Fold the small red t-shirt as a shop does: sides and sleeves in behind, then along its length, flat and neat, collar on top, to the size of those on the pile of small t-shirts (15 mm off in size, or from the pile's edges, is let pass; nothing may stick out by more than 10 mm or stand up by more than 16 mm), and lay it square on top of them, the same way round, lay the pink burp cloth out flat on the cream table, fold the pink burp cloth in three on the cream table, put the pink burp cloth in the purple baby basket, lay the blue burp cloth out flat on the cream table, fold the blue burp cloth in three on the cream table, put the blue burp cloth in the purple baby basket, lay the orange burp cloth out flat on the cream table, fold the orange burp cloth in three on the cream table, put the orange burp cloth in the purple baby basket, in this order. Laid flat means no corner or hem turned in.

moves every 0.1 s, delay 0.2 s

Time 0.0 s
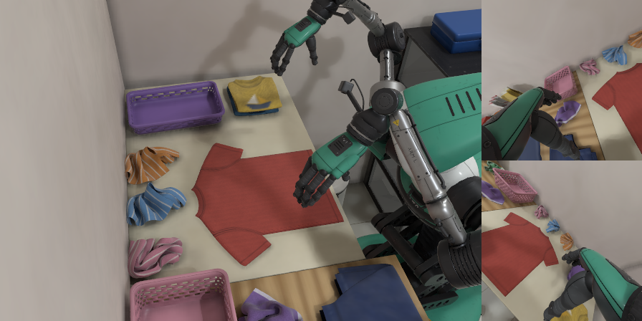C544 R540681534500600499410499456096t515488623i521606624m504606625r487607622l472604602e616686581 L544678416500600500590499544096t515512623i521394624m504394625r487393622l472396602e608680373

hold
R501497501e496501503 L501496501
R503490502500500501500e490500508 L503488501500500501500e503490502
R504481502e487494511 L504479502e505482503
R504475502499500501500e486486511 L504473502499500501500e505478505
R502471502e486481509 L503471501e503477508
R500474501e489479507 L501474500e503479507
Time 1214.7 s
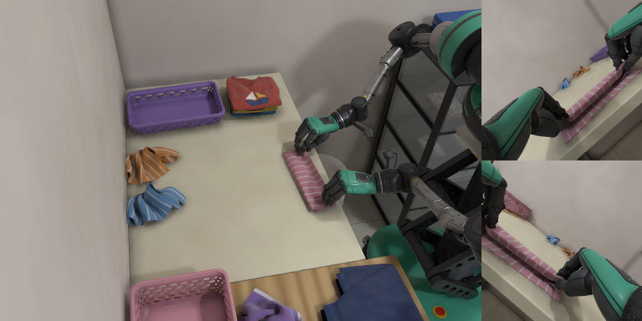C544 R550745513445580475428439467000t513539625i519552626m504552626r487547621l472549610e640697602 L563745469439579501579561498000t515461625i521449626m504451626r487453622l473451609e629690390

hold
hold
hold
R499499500501500495500t504525490i500486494m501492496r500501500l500501500 L499499500500500495500t503476490i499513495m501507496r500499500l500499500e498493500
R498499500503500491500t503516494i501492496m501495497r500503500l500504500 L498499500500500491500t502484494i499507497m500503497r500497500l500497500e497489499
R498498499504500490500t502502498i502504500m500503498r500507500l500509500 L498498500500500489500t501498498i500497499m500495498r500491500l499493500
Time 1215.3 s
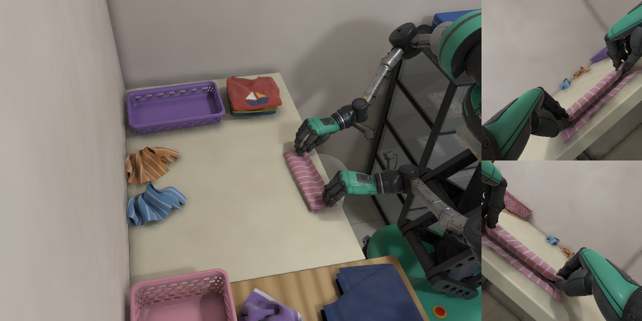C544 R550745513444579475429438467000t513539625i519552626m504552626r487547621l472549610e641698602 L563746469438579501579562498000t515461625i521449626m504451626r487453622l473451609e629690391

R499499499505500490500t502501499i502500499m500501499l499507500 L498499500499500489500t500497499i499498500m500497499r500495500l500496500
R499499499505500490500t501495499i500504499m500505499r500508500l500507500 L498498500499500489500t501502499i500492499m500492499r500492500l500494500
R500499500504500490500t501496500i500502499m500503500 L499499500500500490500t501502500i500494499m500495500r500497500l500495500
R500499500504500491500t501495500i500505499m500504500r500505501l501504500 L499499500500500490500t501505500i500492499m500495500r500495500l500494500
R500499499504500491500i500503500m500503500r500504501l500503500 L499499500500500490500i500496500r500497500l500495500
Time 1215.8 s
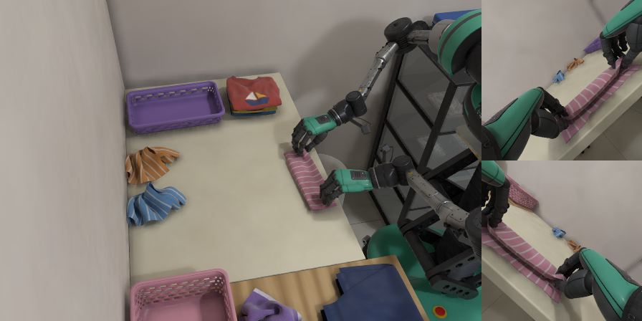C544 R550746513458589481419454463001t515539624i521555625m504555625r487554621l472557610e635693602 L562746469454589501589546498000t515461624i521446626m504446625r487445622l472445609e628685390

R500500500503500491500t500498500m500502500l500503500 L500499500500500491500i500499501m500498501r500497500l500496500e496490501
R500500500503500491500t500498500i500502501m500502500r500503500l500503500 L500500500499500491500t500503500i500499500m500497500r500497500l500496500
R500500500504500491500 L500500500499500490500i500499500m500498500
R500500500504500491500t500497500i500503500m500503500r500503500l500503500 L500500500500500490500t500503500i500498500m500497500r500497500l500497500
R500500500504500491500 L501500500500500490500
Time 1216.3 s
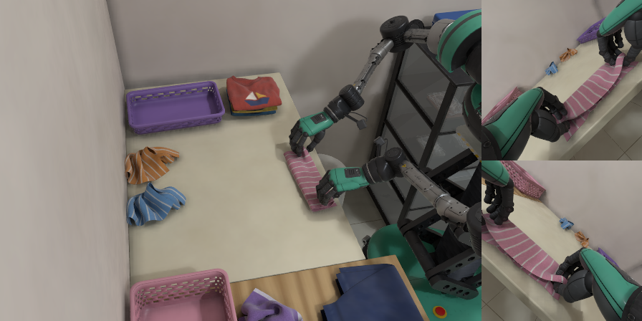C544 R550746513473595487413470460011t515534624i521560625m504560625r487561622l472563610e630691600 L563746469470595501595530498011t515466624i521439625m504440625r487440622l472437609e626681390

R501500500504500490500t500497500i500503500m500503500r500502500l500502500 L501501500499500490500t500503500i500497500m500497500r500497500l500497500
R501501500504500490500t500497500i500503500m500503500r500503500l500503500 L500500500499500490500t500503500m500497500r500497500
R501501500504500490500t500497500i500503500m500503500 L500501500500500489500t500503500i500497500m500497500l500498500
R502501501505500489500t500494500i500506500m500506500r500506500l500506500 L501502499500500488500t500506500i500494500m500494500r500494500l500494500
R503501501505500488500t500497500i500503500m500502500r500503500l500503500e488499492 L503502500500500488500t500503500i500497500m500497500r500497500l500497500e496493504
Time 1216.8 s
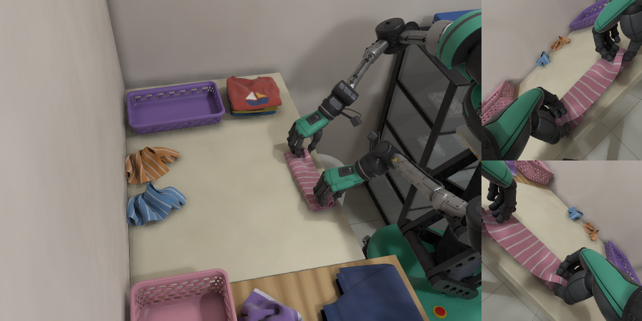C544 R551747513490599495410489458019t515530624i521564625m504564625r487564622l472566610e625692597 L564747469489599500599511498019t515470624i521436625m504436625r487435622l472433609e625678392

R504501501504500491500t500493500i500507500m500507500r500507500l500507500 L505501500500500490500t500507500i500493500m500493500r500493500l500493500
R505500501502500494500t500493500i500508500m500507500r500507500l500507500 L505500500499500493500t500507500i500493500m500493500r500493500l500493500
Ri500508500
Ri500506500m500504500 L501499500m500496500
Rm500503500
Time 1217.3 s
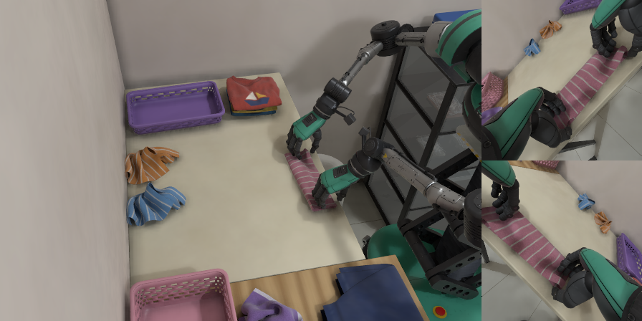C544 R553747514506600503410507458036t515522624i521573625m504572625r487573622l472575610e621692594 L566748469507600500600493498036t515478624i521428625m504427625r487427622l472425609e623676393

Lm500499500
Ri500501500m500502501 Lm500501500
Lm500501500
R500499500i500499500 L500498500
R499491500 L499489499
R498481501 L499479497
R498473507i500498500m500499500 L501472489
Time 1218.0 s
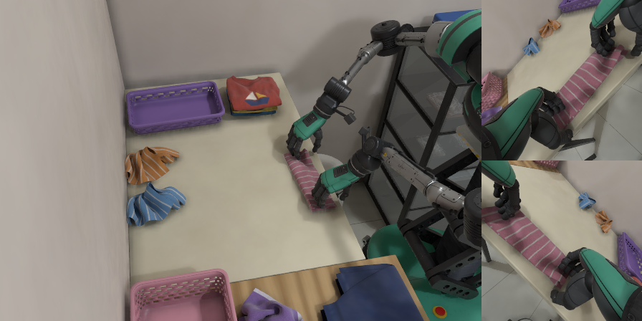C544 R553747514507600503410508458043t515519624i521578625m504576625r487576622l472578610e621692594 L566747469508600500600492498042t515481624i521425625m504425625r487424622l472422609e623676393

R498471513 L504472481
R498475519 L507477474e516485475
R498481520 L508483471e518487475
R498489513m500499500 L505491481
R499495505 L501496494
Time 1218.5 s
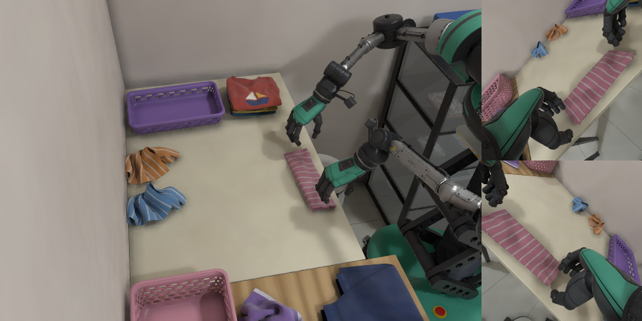C544 R552735520507600503409508458042t515519624i521575625m504576626r487576622l472578610e622686598 L567735462507600500600493498042t515481624i521425625m504425625r487424622l472422609e627670386

L500499500
R500500500
hold
hold
hold
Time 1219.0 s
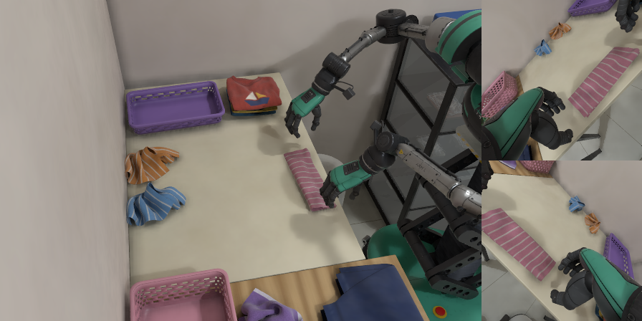C544 R551732523507600503409508458042t515519624i521575625m504575626r487576622l472578610e624684600 L569732457508600500600492498042t515481624i521425625m504425625r487424622l472422609e631668382

hold
R500500500501496499500t500499500i500501500m500501500r500501500l500501500 L499500506500499499500t500501500i500499500m500499500r500499500l500499500
R500500500501491499500 L498500511500498499500t500502500i500498500m500498500r500498500l500498500
R499500500501489499500 L497500514500496499500
R499500500501489499500t500498500i500501500m500501500r500501500l500501500 L497501514501496499500t500502500i500498500m500498500r500498500l500498500
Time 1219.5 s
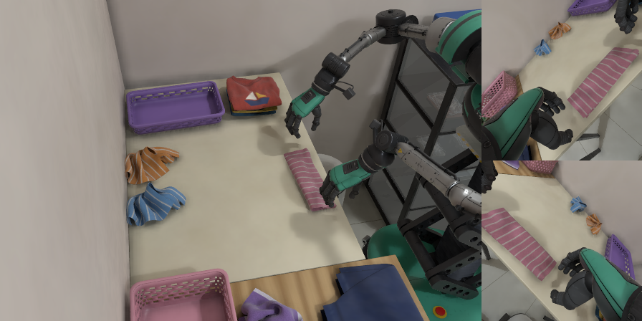C544 R552732523508600504411509455042t515518624i521576625m504576626r487576622l472578610e623684599 L569732458509600500600491499042t515482624i521424625m504424625r487424622l472422609e630668383

R499500498500488499500 L497501514501496499500
R499500498500487499500i500501500m500501499r500502500l500502500 L497501514500496499500t500502500i500498500m500498500r500498500l500498500
R499500498501486499500i500501500 L497501515500496498500t500502500
R499501498501486499500t500499500i500502500m500502500 L497502514500495498500t500503500i500498500m500498500r500498500l500498500
R499501497501485499500 L497503514500495498500
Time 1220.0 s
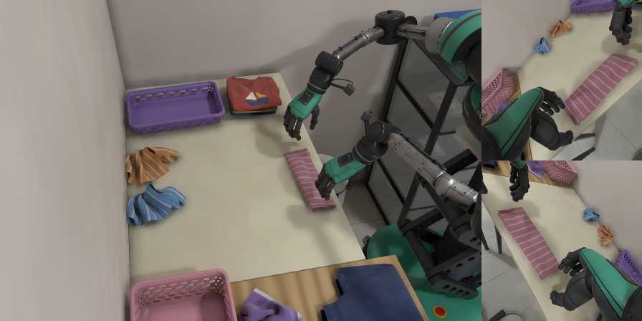C544 R551733523508599507424511436045t515516624i521577625m504577625r487578622l472580610e622684599 L567733466511599501599489506048t515484624i521422625m504421625r487421622l472419609e625669390

R499501497501484499500t500498500r500502500l501502500 L497503514500495499500t500503500i500498500m500498500r500498500l500498500e491500516
R499502496501484499500i500501500m500501500 L497503513500494499500i500498500m500498500r500498500l500498500e492499515
R498503497502483499500t500498500i500502500m500502500 L498504511500494498500t500502500i500497500m500498500r500497500l501498500
R498503497502483499500 L498505510501495498500t500502500m500498500l501498500
R498503496501483498500t500498500r500501500l500501500 L498505509501495498500i500498500m500498500r500498500l500498500
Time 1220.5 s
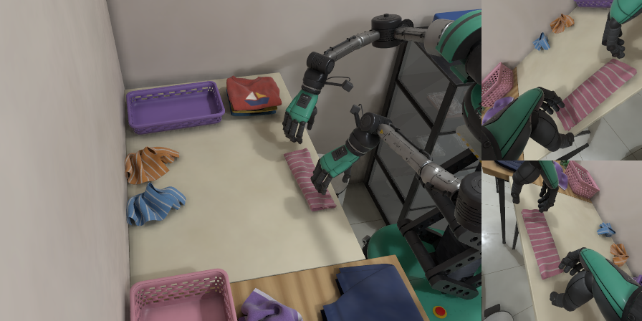C544 R550734521507599512445514418049t515515624i521579625m504579625r487580622l473582610e619686596 L565735473514599502598486516054t515488624i521419625m504419625r487418622l472416609e620670398

R499503495501484498500m500501500e490502491 L499505506500494498500t500502500i500498500m500498500r500498500l500498500
R499503496501484499500i500501500m500501500r500502500l500502500e490501491 L499505505500494498500t500502500m500498500
R498504496501484499500t500499500 L499506503500495499500i500498500m500498500r500498500l500499500
R498505496501485499500 L500506501500496499500
R498505496501487499500 L500508500
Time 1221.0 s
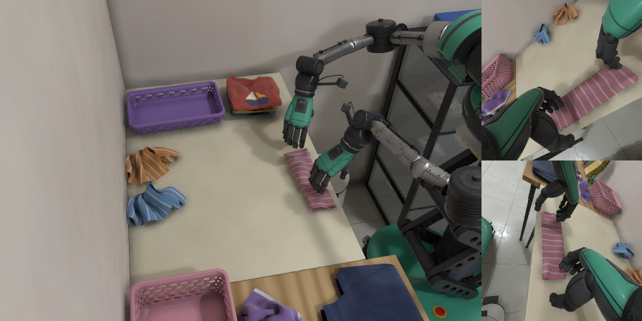C544 R549735519504598517473517405053t515513624i521581625m504581625r487582622l473584610e614688591 L564738477518598505595482526060t515491624i521416625m504416625r487415622l472413609e617672404

R499506495501487499500 L500509500
R499509495501488500500 L500511500
R498514495501489500500 L500513500
R499519497501492500500 L500513500
R500522499501496500500 L500512500
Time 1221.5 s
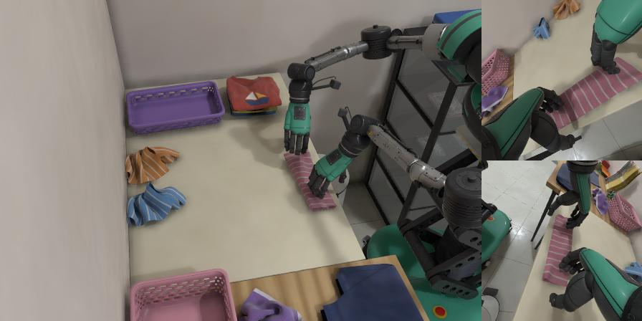C544 R548739517501598520497520402054t515512624i521581625m504581625r487582622l473585610e610690585 L564743477518598505594481528061t515491624i521415625m504415625r487414622l472412609e617675406

R501515500 L501507500
R501505500 L501502500
hold
hold
Ri500501500
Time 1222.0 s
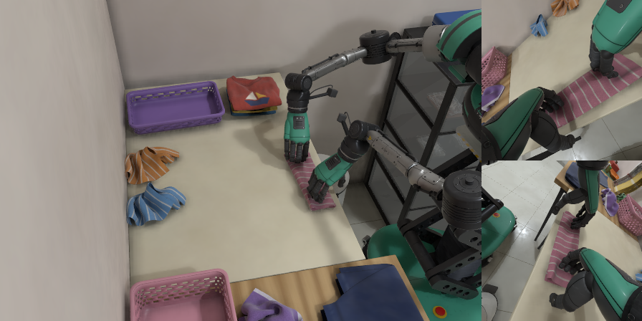C544 R548746516499598521503521402054t515512624i521581625m504581625r487582622l473585610e609693583 L564747477518598505594481528061t515491624i521415625m504415625r487414622l472412609e617677406

hold
L498500499500501500500
R501501500500503500500i500502501m500501500 L495500497500503500500
R502501499500506500500 L493500495500505500500i499500501
R502501498501507500500 L492500494500506500500m500499501
R502501498501506500500 L491500494500506500500e501496497
R503502498501506500500 L491501495500506500500e501496497
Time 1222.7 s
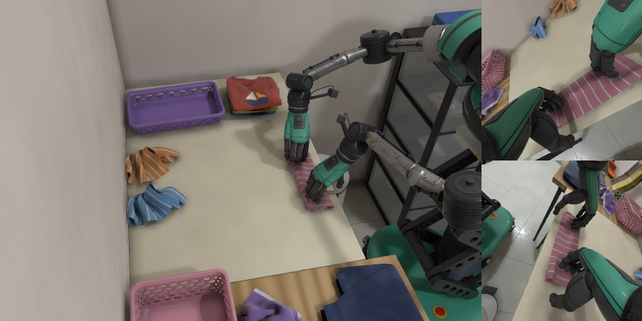C544 R548746516500598520499520402054t515512624i521581626m504582625r487582622l473585610e610693583 L563747476518598504595481524061t515491624i521415625m504415625r487414622l472412609e617677405

R503502499500507500500i501503500 L491501495500506500500e501498497
R503502499500507499500 L491501495500506500500e501500497
R503501498501508499500 L490501496500506500500e501500498
R504501498501508500500 L489501496500507500500i500498499m501498500e500499499
R505502498501508500500i500503500 L489501496501507500500
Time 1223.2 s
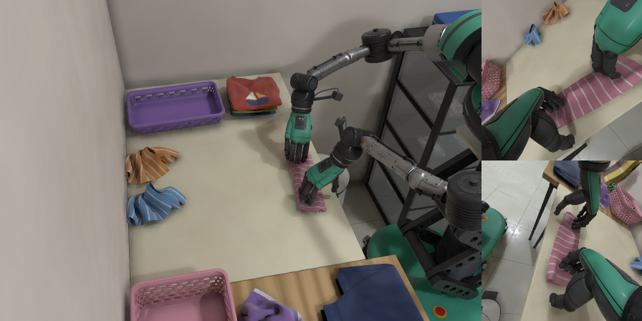C544 R549746515503598520487520403054t515512624i521581626m504582625r487582622l473585610e611693585 L558747473518598502597482513060t515491624i521416626m504416626r487414622l472412609e618676404

R505502498501508500500 L490500497501508500500
R505502498500509500500 L489500497500508500500m500497500
R505502498500509500500 L489501498500508501500
R506501498501509499500 L489500499500508501500m499498500
R507501497501510499500 L489500499500509500500i501499500
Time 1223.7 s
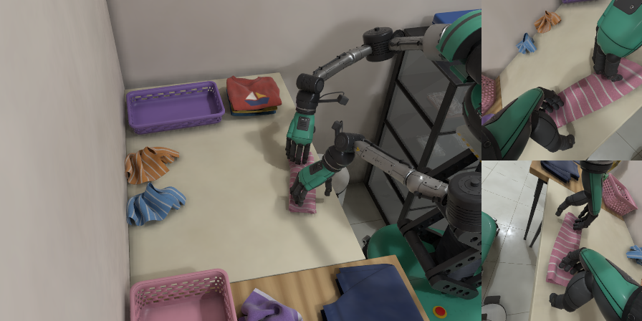C544 R552746514505598519473520406054t515512624i521582625m504582625r487582622l473585610e613693587 L553747471518598500598482499062t515491624i521414625m505415625r487414622l472412609e618676403

R507502497501510500500 L490500500500509500500
R507502498501510500500i501501500 L490500500500508501500i501500500
R508502498501510499500 L491501501500508501500
R508502497500510499500 L491501502500509500500
R508502497500509500500 L491500502500509500500i499500500m499500500
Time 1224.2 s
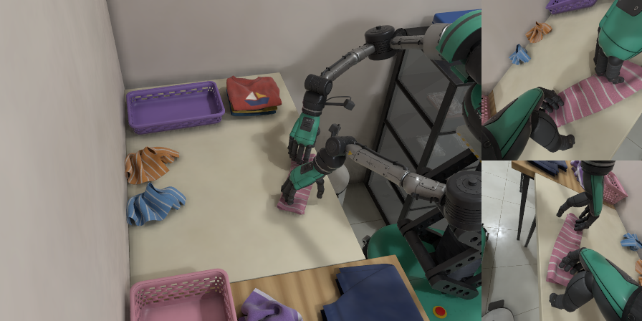C544 R555746512508598518457520412055t515512624i521583625m504582625r487582622l473585610e615693589 L547747471517599497597483484062t515491624i521414625m504414625r487414622l472412609e617676405

R508502498501509500500 L491500503501509500500
R509502498501509499500i501500500e502497503 L493500504501508500500
R509502498501509499500 L493500504500508501500
R508502498501509500500i500499500 L494500504500508501500m501500500
R509502498501509500500 L495500505500507500500i500499501m501501501
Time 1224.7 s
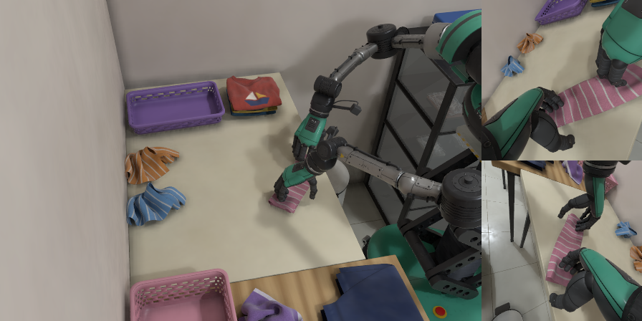C544 R559746511512598516443520420055t515512624i521583625m504582625r487582622l473585610e617692591 L543747472516599495593483468062t515491624i521415625m503414625r487414622l472412609e616677408

R509502498500508499500 L495500505500507500500
R509502498500507499500 L496500505500507500500
R508502499501507499500 L497501505500507501500
R508502499501507499500i500499500 L498501506500506501500i501499500
R508502499501507499500 L498500505500505500500
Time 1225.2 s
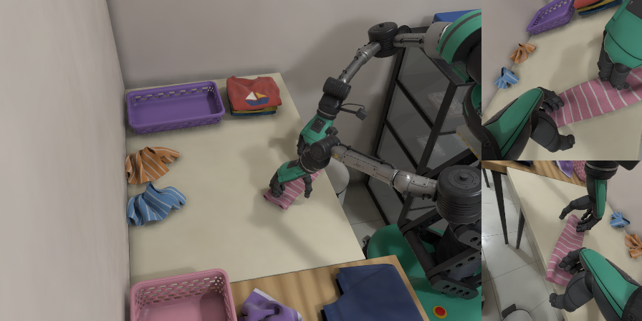C544 R563746510514598514432520429055t515512624i521583625m504582625r487582622l473585610e618692592 L540747474515599493588484455061t515491624i521415626m504415626r487414622l472412609e616678411

R507502499501507499500i500498500 L498500506500506500500m500499499e498498506
R507502499500506499500 L498501506500506500500i500499499
R508502499500506499500 L498500506501505500500
R507501499501505499500i501499501 L499500504501504500500i500498499
L499500502500502500500
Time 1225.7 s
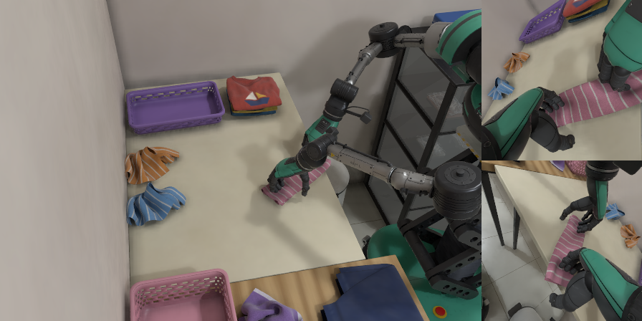C544 R566746509516598512424520438055t515512624i521582625m504582625r487582622l473585610e619692593 L539747477513599491583484446061t515491624i521415626m504415625r487414622l472412609e615678414

hold
L500500500
Li499499500
R501500500
R501497500 Lm500501501
R501494500 Li500499501
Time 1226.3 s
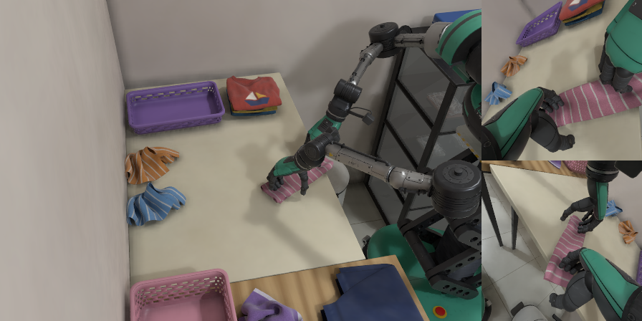C544 R568746508516598512421520442054t515512624i521581626m504582625r487582622l473585610e619692593 L538747478513599491581485443062t515491624i521415625m504414625r487414622l472412609e615679415

R501493500500500500500
R499493500i500500499
R497495501
R494497501i499501500
R490498502
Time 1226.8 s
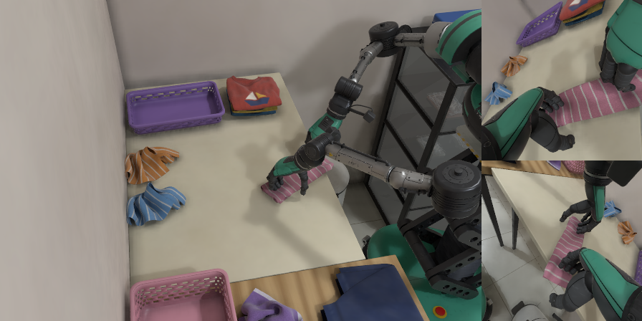C544 R568743509517598512422521442054t515512624i522581626m504582625r487582622l473585610e619692593 L538747478513599491581485443062t515491624i521414626m504415626r487414622l472412609e615679415

R490499502 L500495500
R494500501 L500487499
R497502500 L501480498i500500499
R499505500 L502479497500499500500i500501499
R501508500 L502479495501497501500t500499500i500499499r500501500l500501500
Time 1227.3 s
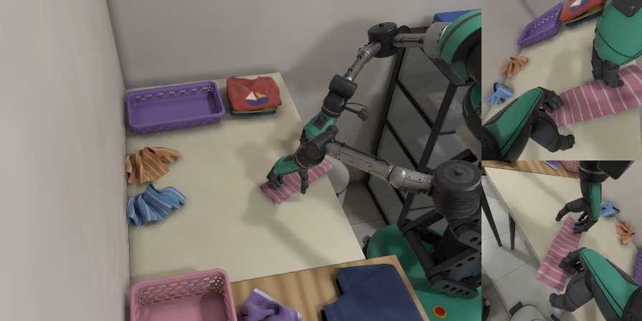C544 R564743509517598513422521442055t515512624i521582626m504582625r487582622l473585610e618692592 L538745478513599491581485443062t515491624i521414626m504415626r487414622l472412609e614678414

R501509500 L502479493501496502500i500501500
R502507502499500501500 L503479490501495502500t501497500i500503500m500501499r500502500l500501500
R505505504498500503500 L505478486501494502500t501493500i500505500m500502499e505486480
R507503506497500505500m500499500l500499500 L507478482502494503500t500498500i500502500m500501499r500502500l500502500e508486475
R509503506497500505500i501499499 L508478479502494503500t500501500m500501500
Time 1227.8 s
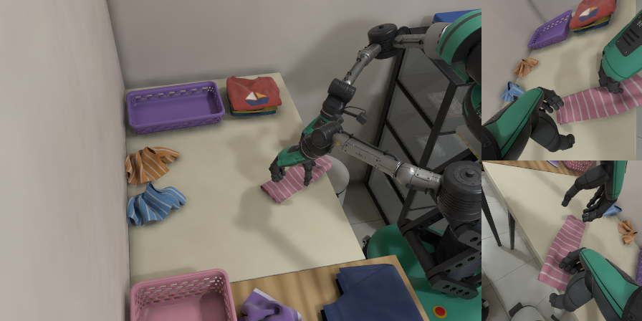C544 R564746509516598512421520441054t515512624i521581626m504582625r487582622l473585610e619693592 L539734475510599493584487447060t515490624i521415625m504415626r487415622l472414609e616673408

R508504506496500506500t500501500i501499500r500499500 L509480475502494502500t500502500i500501500m500502500r500502500
R506504505495500506500i501499500 L510482472501494502500
R504503504495500507500i500499500 L511484471501494502500t500499500m500500501r500502500l500501500
R503504503496500507500 L511486470501494502500t500494500i500503500m500501500
R502503502496500507500m500499500l500499500 L512490469501495502500t500498500i500501500m500502500e520494473
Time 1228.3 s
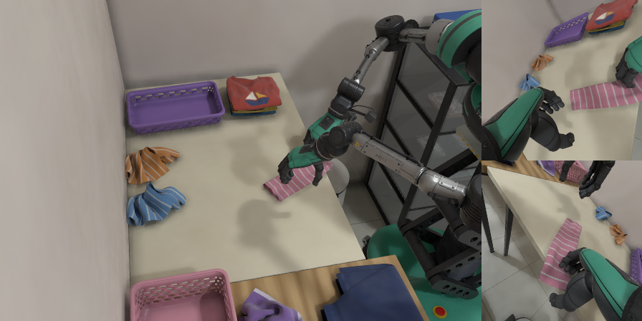C544 R567747512506600504420507440054t515513624i521582625m504581625r487582622l473584610e626689599 L543723463505600497590494457055t515488624i521418625m504418625r487418622l472416610e622667393

R502503501496500506500i500498500 L511492470501495502500t500496500i500502501l500501500e521494475
R501502501496500505500 L511494471501496502500t500501500m500502500r500501500e520497478
R501502501496500505500 L511495471501496501500i500501500l500501500e521498479
R501502501497500504500i499499500 L508497478501497501500
L504498489
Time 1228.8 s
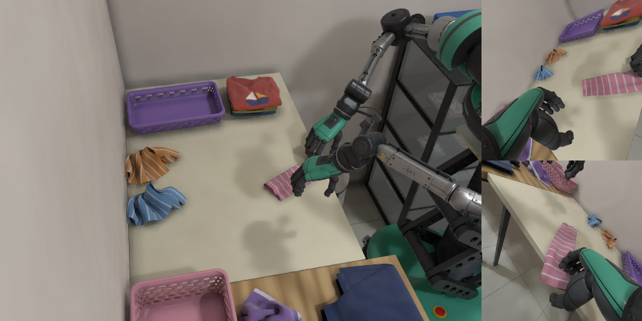C544 R567749512494600496420493440052t515513624i521580625m504580625r487581622l473583610e631686603 L549717448501600499594499466049t515484624i521421626m504420625r487419622l472417610e633665380

Ri499499501 L501500498
hold
R500500500
hold
hold
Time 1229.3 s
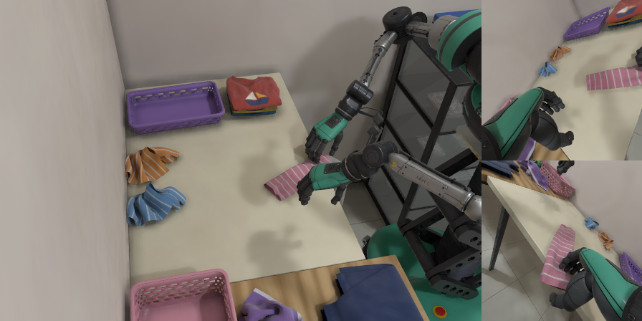C544 R567749512491599493420488441052t515513624i520580626m504580625r487581622l473582610e632685604 L552716442500600500595500468050t515485624i521421625m504421625r487420622l472418610e637665376

R500502502498500504500i501500499l500501500
R500504503495500508500t500499500i501501499m500501500r500501500
R501504503493500510500i501502499
R501504503493500510500i500502500m500502500l500501500
R501505502492500511500i500502500
R501505501491500513500t500499500i500502500r500501500l500501500
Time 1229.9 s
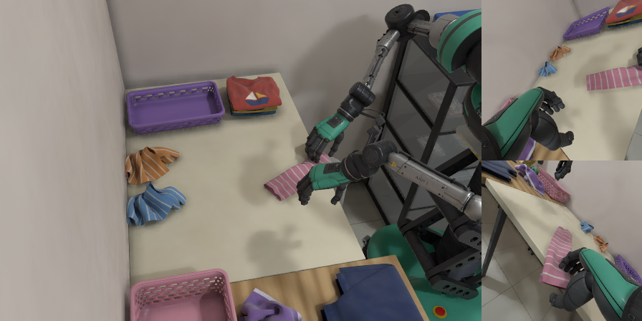C544 R567750513482597486422477442053t515513624i521580625m504581625r487582622l473583610e635683605 L552716442500600500595500468050t515485624i521421625m504421625r487420622l472418610e637665376

R501505501491500513500
R501505500490500513500t500503500i500497500m500497500r500497500l500499500
R499503498489500515500t501504500i500498500m500499500r500494500l500494500
R498502497489499515500t501510499i499495500m500498499e523529495
R498501498491500513500t500503500i500496500m500496500l500499499
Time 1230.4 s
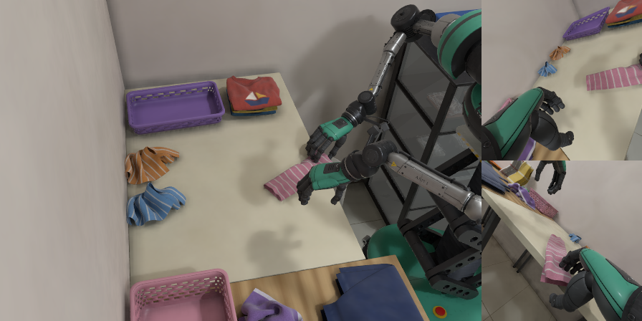C544 R567752513462588471429452448055t515512624i521582625m504582625r487582622l472584610e642686607 L551716442500600500595500468050t515485624i521421625m504421625r487420622l472418610e637665376

R498501499492500512500t500503500i500497500m500498500r500497500l500497499
R498501499492500511500t500509499i500494500m500496500r500496500l500496500
R499501499494500509500t500503500i500496500m500497500r500495500
R498496499t500502500i500496500m500495500r500494500l500494500
R498491499501500499500t500501501i500496500m500494500r500494500
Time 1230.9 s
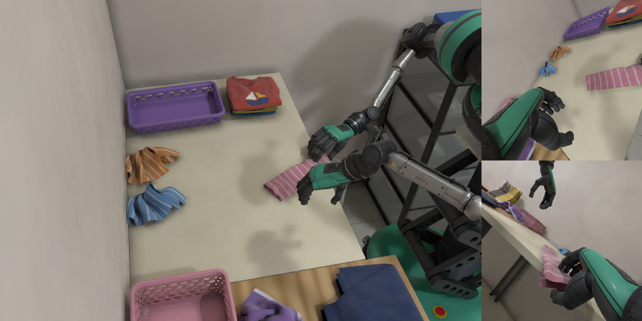C544 R565752512444571458443430458041t515520624i521576625m504578625r487575622l472577609e653700603 L551716442500600500595500468050t515485624i521421625m504421625r487420622l472418610e637665376

R499490499502500496500r500495500l500495500
R501492499502500496500t500503500i500496500m500496500r500495500l500495500e501496502
R500493500503500497500t500504500i500496500m500496500l500495500
R500493500503500496500t500507500i500494500m500493500r500495500l500495500
R501494500t500504500i500496500m500496500r500495500l500495500
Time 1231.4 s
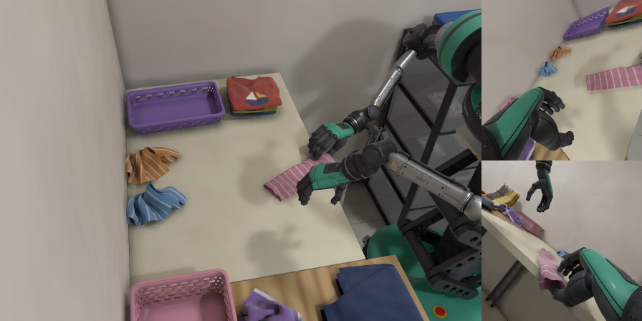C544 R565749511444571458443430458030t515525624i521569625m504570625r487567622l472569609e654700604 L551716442500600500595500468050t515485624i521421625m504421625r487420622l472418610e637665376

R502495500t500505500i500494500m500494500r500494500l500495500
R501496501t500504500r500495500l500495500
R501497501i500496500m500496500r500494500l500495500
R501498500501500499500t499504500i500496500m500495500r500494500l500495500
R500500500502500498500t499504500i500496500r500494499l500495500
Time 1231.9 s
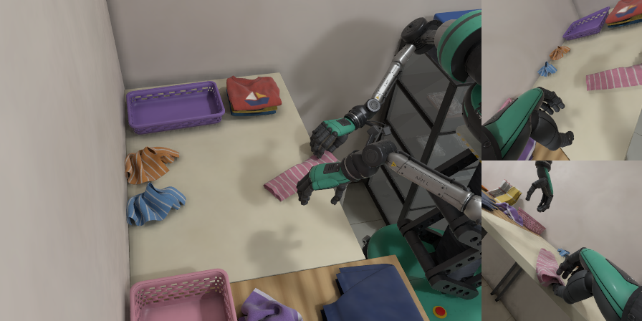C544 R565746511446574460440433456015t516532624i521561625m504562625r487559622l472561609e652695606 L551716442500600500595500468050t515485624i521421625m504421625r487420622l472418610e637665376

Rt500505500i500496500m500495500r500494499l500495500
Rt500505500i500495500m500495500r500494500l501495500
Rt500505500i500495500m500495500l501495500
Rt500505500i500495500m500495500l500495500
Rt500506500i500494500m500495500l500497500
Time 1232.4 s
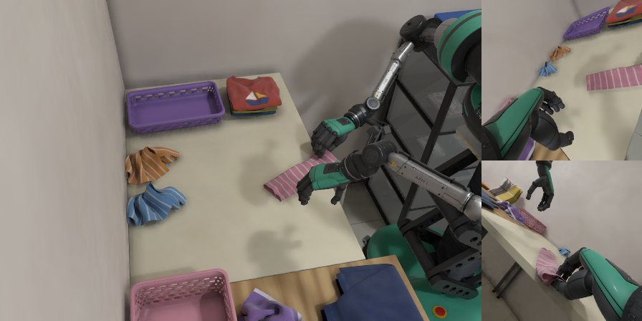C544 R565746512448576461439435455002t515538624i521556625m504555625r487549622l472554609e650694606 L551716442500600500595500468050t515485624i521421625m504421625r487420622l472418610e637665376

Rt500508499i500493498m500494499
Rt500508497i499495498m500497498
Rt501519494i499490497m501494497
Rt503528490i498487495m501492496
Rt503531488i499485494m501491496
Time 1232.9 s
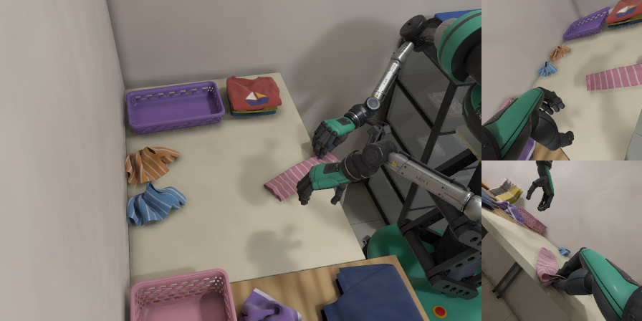C544 R565746512448576461439435455000t515537626i521552626m503551626r487547622l472549609e650694606 L551716442500600500595500468050t515485624i521421625m504421625r487420622l472418610e637665376

Rt503529488
hold
Rt503528488i493487494
hold
R500498500
